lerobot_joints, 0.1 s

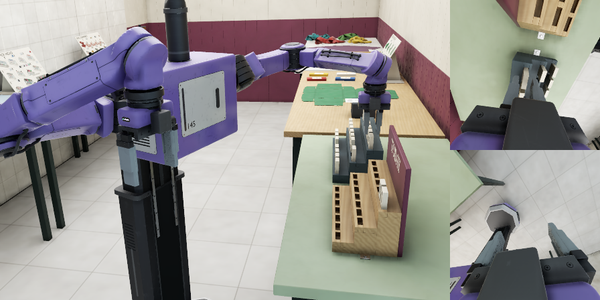R joints 78 99 131 124 -10 -149 91, 327 -407 331, 0 0 -100, 0 -100 0, 94. L joints 124 84 57 103 -52 -109 -14, 452 458 183, 1 0 -100, -92 -39 0, 26. Torso joints 741. Base. Camera 908 -958 648, -56 75 -34, 81 58 -4
{"right_j1.pos": 78.5, "right_j2.pos": 99.2, "right_j3.pos": 131.2, "right_j4.pos": 124.5, "right_j5.pos": -9.6, "right_j6.pos": -148.8, "right_j7.pos": 90.8, "right_grip.pos": 100, "left_j1.pos": 123.6, "left_j2.pos": 84.3, "left_j3.pos": 57.2, "left_j4.pos": 103.1, "left_j5.pos": -51.8, "left_j6.pos": -108.8, "left_j7.pos": -14.0, "left_grip.pos": 27, "t1.pos": 741.1, "forward.pos": 0.0, "left.pos": 0.0, "turn_left.pos": 0.0}

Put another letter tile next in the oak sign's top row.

{"right_j1.pos": 78.5, "right_j2.pos": 99.2, "right_j3.pos": 131.3, "right_j4.pos": 124.5, "right_j5.pos": -9.6, "right_j6.pos": -148.8, "right_j7.pos": 90.9, "right_grip.pos": 100, "left_j1.pos": 122.1, "left_j2.pos": 84.9, "left_j3.pos": 55.9, "left_j4.pos": 103.3, "left_j5.pos": -54.8, "left_j6.pos": -105.3, "left_j7.pos": -16.1, "left_grip.pos": 27, "t1.pos": 741.1, "forward.pos": 0.0, "left.pos": 0.0, "turn_left.pos": 0.0}
